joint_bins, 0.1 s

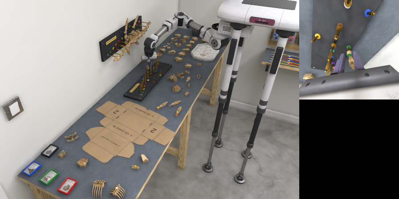R joints 21 103 -100 105 -91 87 -46, 702 202 72, 16 -20 -97, 78 63 0, 25. Torso joints 669. Base. Camera -130 1753 1062, 38 -71 -60, -89 -46 -1

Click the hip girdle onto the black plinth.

134 134 136 131 135 132 124 58 128 128 128 128
